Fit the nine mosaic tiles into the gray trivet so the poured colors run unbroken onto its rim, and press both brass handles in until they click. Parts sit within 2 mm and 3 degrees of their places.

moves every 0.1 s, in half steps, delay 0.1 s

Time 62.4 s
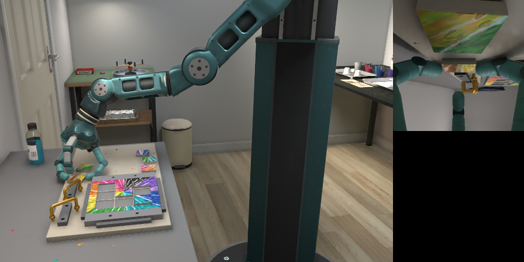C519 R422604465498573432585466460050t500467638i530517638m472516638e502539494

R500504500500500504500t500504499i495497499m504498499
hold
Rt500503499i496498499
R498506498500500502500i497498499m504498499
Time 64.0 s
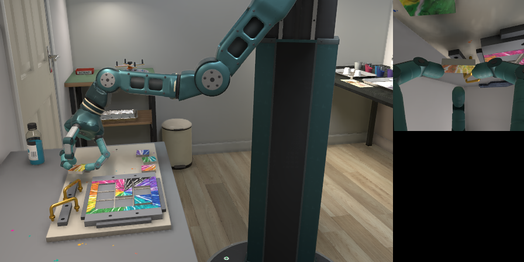C519 R427595461487574434573462443037t500470637i525514637m482510635e513547490

R531482464505552488500i495496497
R533486463505556490500i495496497m501500499
R533488463507560493500i494496497m501499499
R533492463506560497500i494495497
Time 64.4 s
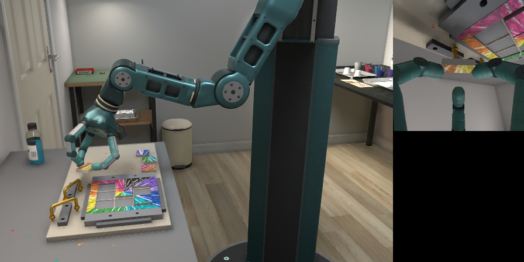C519 R433591453467578447541461417037t500469637i525514637m482510634e523552483

R533498463508560501500i494495497
R531504464508560505500i494495497
R529506464507560507500i495495497
R529514466505556508500i495495497
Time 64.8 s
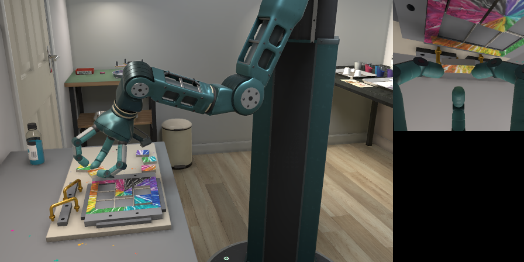C519 R440592446446579472501467406036t500469637i525514637m483510634e529554475

R525520470503550510500i495495497
R516526479503534508500i495495497
R509528489502518504500i495495497
R504520496i495495497
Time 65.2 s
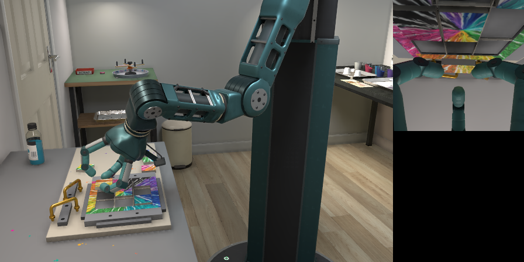C519 R443597442436576490478469408036t500469637i525514637m483510634e530553469

R500508500i495495497
Ri495495497
Ri495495497
R500500500i495494497
R502506500502496504500i495494497
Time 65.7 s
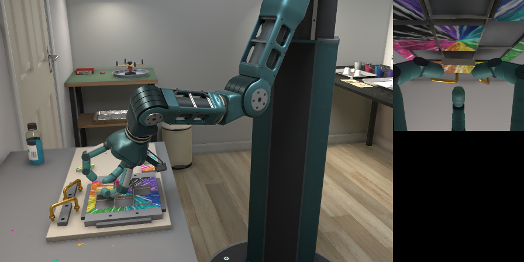C519 R443598442436576490477469408036t500469637i525514637m483510634e530553469

R502510500501494510500i495494497
R502512498501494508500i495494497
R500510498i495494497
R500508500i495494497
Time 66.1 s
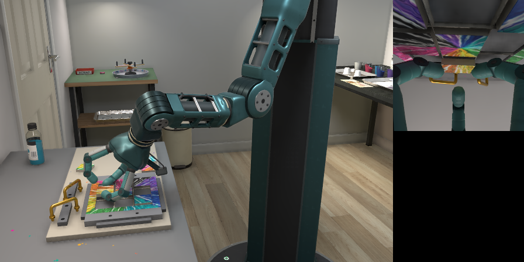C519 R443600442433573488482469407036t500469637i525514637m483510634e532554471

R500504500i496494497
Ri496494497
Ri496494497
Ri496494497
Ri496494497
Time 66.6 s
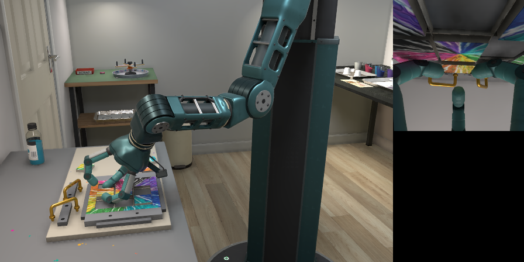C519 R443601442433573488482469407036t500469637i525514637m483510634e532554471

Rt500503499i497495498
R500502500t500501499i499498499
R502502500t500499501i501500500
R502500500t500498502i501501500m499501500
R502496500i502501500m498501500
Rt500498504i503502500m497502500
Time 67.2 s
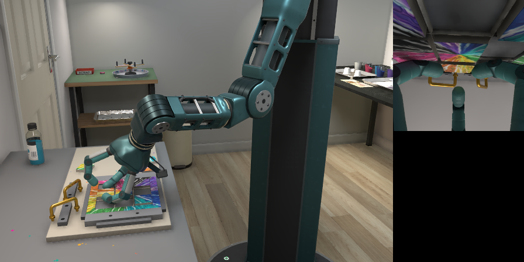C519 R444601442433574488482469407039t500468639i526515637m482510634e533554471

Ri504502500m496502500
Rt500499501i503502501m491505503
Rt500500498
R500498500t500501497
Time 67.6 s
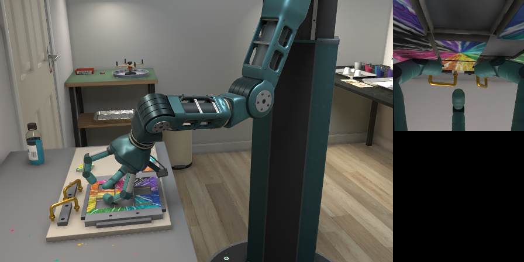C519 R444601442433574488482469407047t500466641i529517638m475514636e533554471

R500490500i501501501
R498482502m498501501
R493474511500492498500
R488474523499480492500t500499500
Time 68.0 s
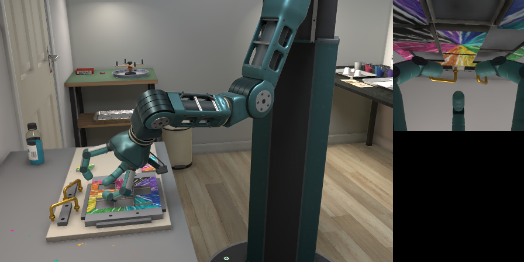C519 R443597443434574487484469406049t500467638i530517639m472516637e532554471

R481482539497466488500
R472490550495454488500
R469494556493450489500
R469496558493448491500
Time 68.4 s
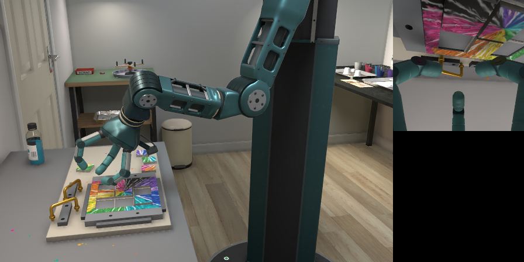C519 R438595452448578465510466407050t500466638i530517639m472516638e530555479

R469498558492446495500
R469500558494446498500
R469502558494448500500
R469504560494448503500
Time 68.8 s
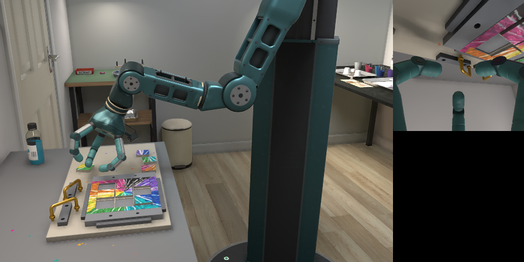C519 R432594464469577444544460420050t500466638i530517639m472516638e523553487

R469506560495450508500
R471506558497452510500
R471508554497454510500
R472512552499460512500
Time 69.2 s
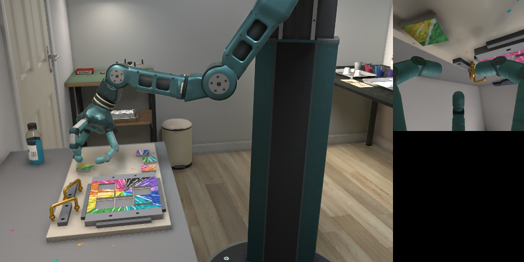C519 R426596476487573433572461443050t500466638i530517639m472516638e512546496

R481518539501472510500
R490524523502482506500
R497516510502492504500
hold
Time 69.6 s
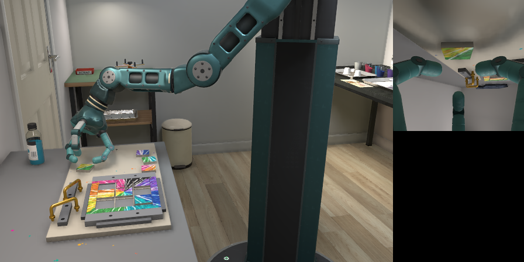C519 R423600482493573432582466454050t500466638i530517639m472516638e506541501

hold
R500500498
R500502500
R500508500
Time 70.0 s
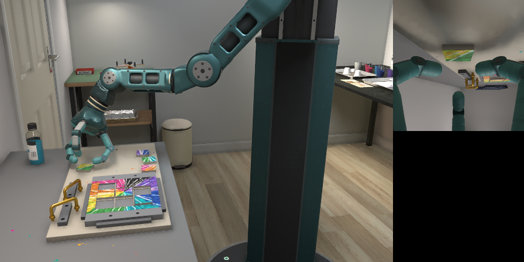C519 R423600482492573432582466454050t500466638i530517639m472516638e506541501

R498514500
R500518498
R500516498
R500512500
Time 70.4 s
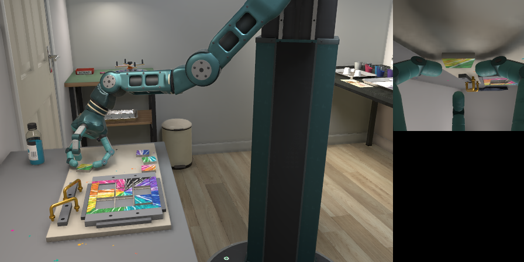C519 R423603482492573432582466454050t500466638i530517639m472516638e505540501

R500506500
hold
R500502500i499500500
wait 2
Rt500505498i496497498m504498499
R500504500500500502500
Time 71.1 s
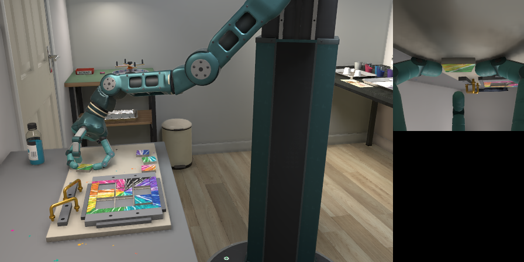C519 R423604482492573432582466454050t500467638i529517639m472516638e505540501

R500504500500500504500
Ri497498499m504498499
R500504500t500497501i498499499m502499499
Rt500499500i496497498m504498498
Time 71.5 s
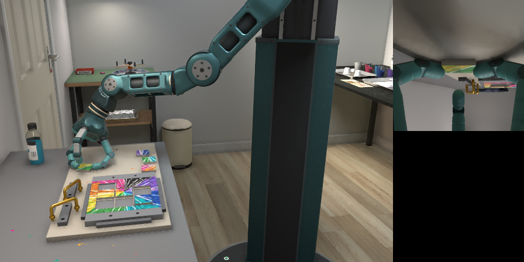C519 R423604482491573433582467454042t500470637i526515637m476514637e506541501

Rt500501500i495497498
Rt500504498i493496498m505497498
R498502500
R498494500
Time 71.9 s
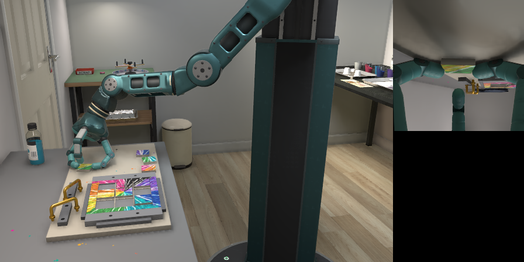C519 R423604482491573433582467454039t500470637i526515637m480512635e506541501

R500482498
R507468487500498502500t500503498i495496498
R514460471500494502500t500502498i496497498m499501501
R529460446500490500500
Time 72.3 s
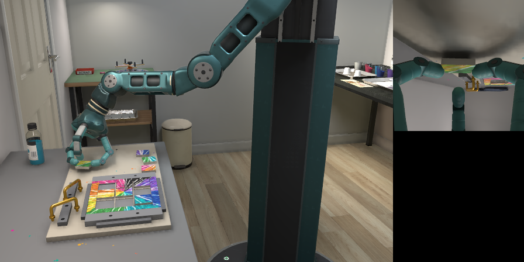C519 R424600480491573433583468454037t500469637i525514637m482511634e509544499

R538464423502488498500t500503498
R544472409502488498500t500503499
R546480405502486500500i496497498
R548488406502484500500t500504499i496496498m501500500
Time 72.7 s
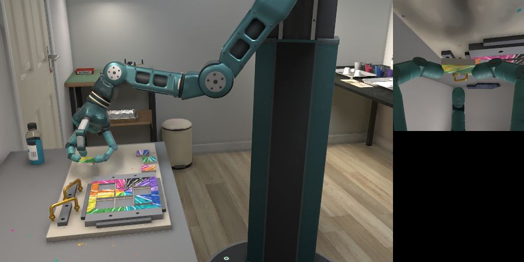C519 R432593463497575433586468461038t500469637i525514637m481511635e516549491

R548492406502484500500t500504498i495496497m501499499
R548498406500486498500t500505498i495496497m502499499
R548504408500486498500t500504498i495496497
R545512413502486500500i495496497
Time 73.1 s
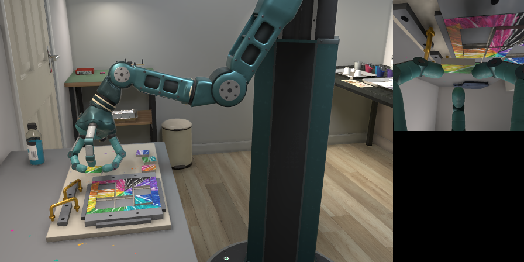C519 R443591443505576435590469470037t500469637i525514637m482511634e521552484

R538520425502488500500i495495497
R526528450500492500500i495495497
R512532475i495495497
R503520490i495495497
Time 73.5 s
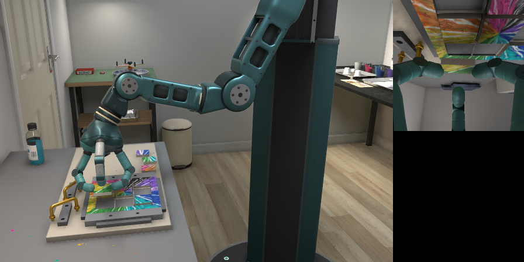C519 R450596429509576436592469477037t500469637i525514637m482510634e524553480

R500506498i495495497
Ri495495497
Ri495495497
Ri495495497
R500504502496496500500i496495497
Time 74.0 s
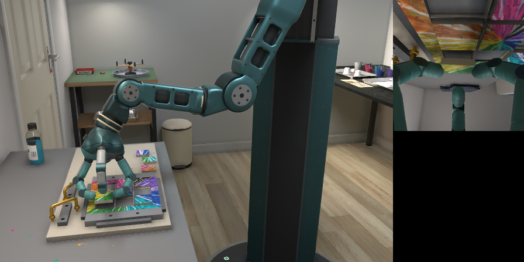C519 R450598428509576436592469477037t500469637i525514637m482510634e524553480

R502510502494494502500i496495497
R500510502494496502500i496494497
R500510500i496494497
R500508500i496494497
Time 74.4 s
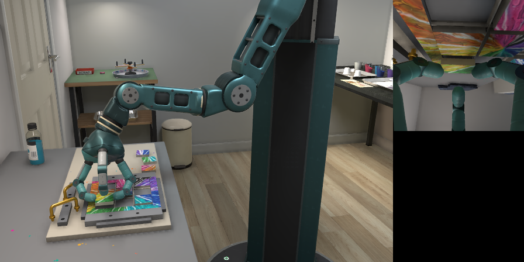C519 R450600429511574433593469481037t500469637i525514637m482510634e524553481

Ri496494497
Ri496494497
Ri496494498
Ri496494498
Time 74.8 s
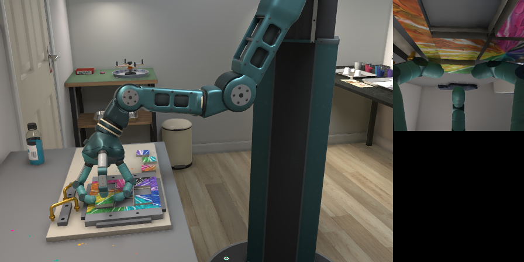C519 R450601429511574433593469481036t500469637i525514637m482510634e524553481

Ri496494498
R500502500t500503498i497496498
R500504500t500501499i499499499
R502504500t500500501i501500500
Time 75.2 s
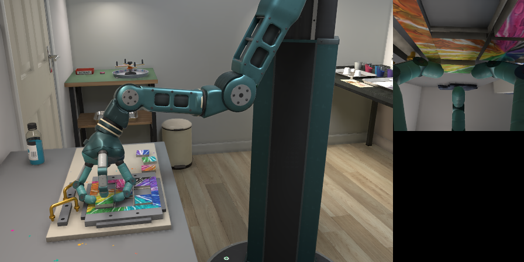C519 R450601429511574434593469480036t500469637i524514637m482510634e524553481

R502502500t500499502i502501500m499501500
R500498500t500499503i503502500m498501500
R500498500t500498504i504502500m497502500
Rt500498503i504502500m497502500
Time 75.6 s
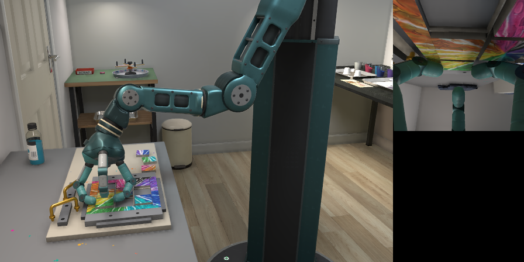C519 R450601429511574434593469480039t500467639i525515637m481511634e524553481

Rt500500499i504502500
Rt500502497
R500498500i503502501
R500490500500500506500t500501498i503502501
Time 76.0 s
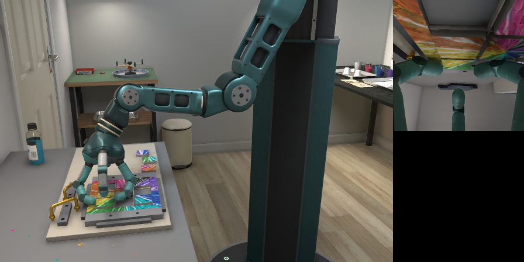C519 R450600428511574434593469480043t500468639i528516636m479512634e524553481

R502480504497500510500
R508474521497498512500i501501502m496502501
R517474542497498510500t500499500i500500501m493504503
R524482570500500506500
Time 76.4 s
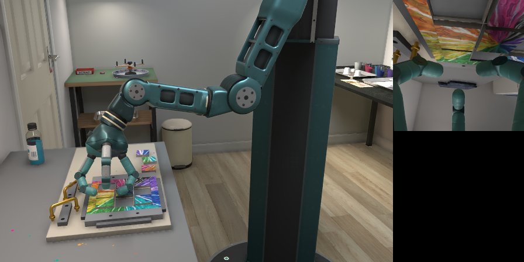C519 R452595433506574433595476481047t500468638i530518638m476514635e529555484

R530490593i499499500m495503503
R534496601
R536500603500500496500
R536502603t500499500
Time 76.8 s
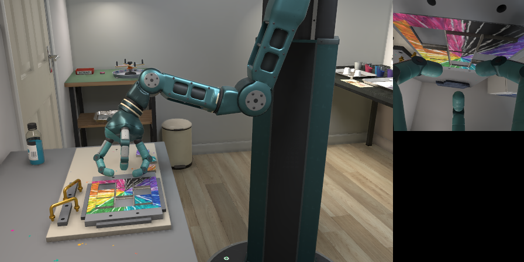C519 R459594454505574433595476481050t500467638i529517638m471517638e538558490

R534506603500502494500
R532510597501502492500
R529514587499502490500
R521522562497502488500
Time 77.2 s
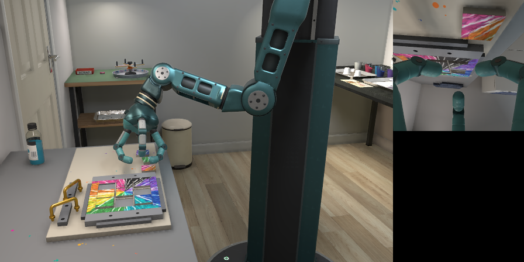C519 R466596475507573432594471479050t500466638i529517638m471517638e542559495

R511524535495502486500
R503516514
hold
hold
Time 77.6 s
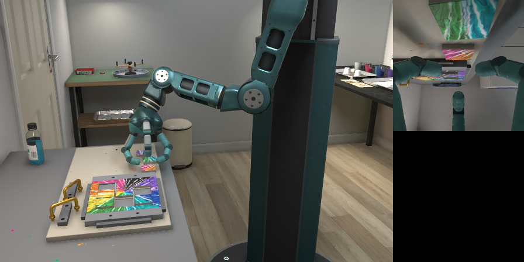C519 R468599480511571431591465479050t500466638i529517638m471517638e540559497

hold
R500508500
R500516500
R500520500
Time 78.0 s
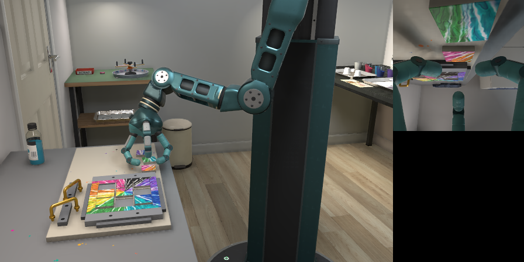C519 R468601480511571431591465479050t500466638i529517638m471517638e540559497

R500516500
R500512500
R500508500
hold
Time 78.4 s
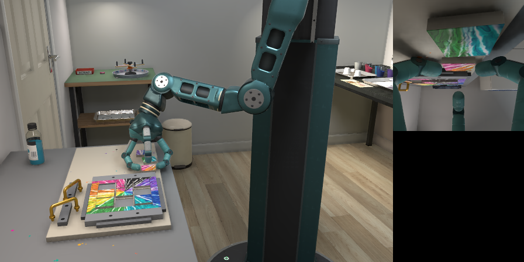C519 R468604480511571431591465479050t500466638i529517638m471517638e540559497

hold
R500502500t500503499i497499498m502499498
R500504500500500502500t500505499i496497498m504498498
hold
R502502500500500502500i497498500m504497500
